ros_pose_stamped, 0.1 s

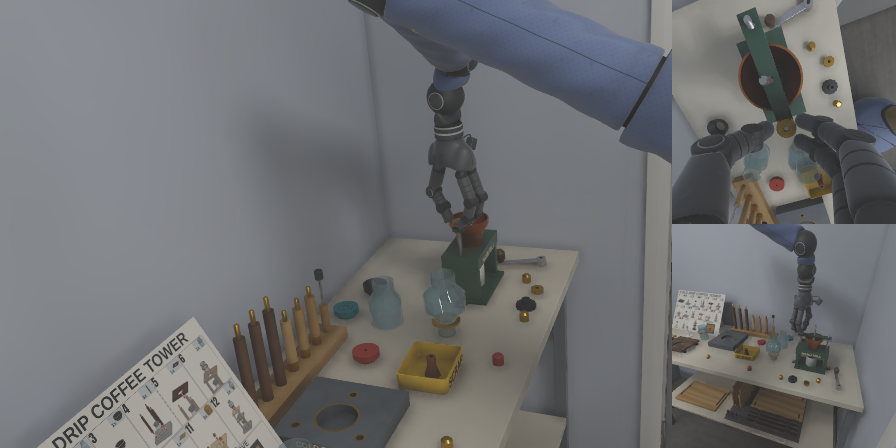R 423 -849 989, -2 0 -100, -71 70 1, 26, tips 0 -25 177, 15 24 178, -15 24 178. Base. Camera 506 687 1620, 11 -92 -37, -99 -6 -13
pose: {position: {x: 0.4231, y: -0.8491, z: 0.9892}, orientation: {x: 0.387, y: -0.922, z: -0.002, w: 0.008}}
gripper: {position: 0.0261}
thumb: {thumb_x: 0.0000, thumb_y: -0.0246, thumb_z: 0.1768}
index: {index_x: 0.0152, index_y: 0.0237, index_z: 0.1776}
middle: {middle_x: -0.0152, middle_y: 0.0243, middle_z: 0.1778}
base: {forward: 0.0000, left: 0.0000, turn_left: 0.000}

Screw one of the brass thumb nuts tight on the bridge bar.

pose: {position: {x: 0.4233, y: -0.8482, z: 0.9894}, orientation: {x: 0.577, y: -0.816, z: -0.003, w: 0.005}}
gripper: {position: 0.0270}
thumb: {thumb_x: 0.0000, thumb_y: -0.0251, thumb_z: 0.1768}
index: {index_x: 0.0152, index_y: 0.0239, index_z: 0.1776}
base: {forward: 0.0000, left: -0.0001, turn_left: 0.000}
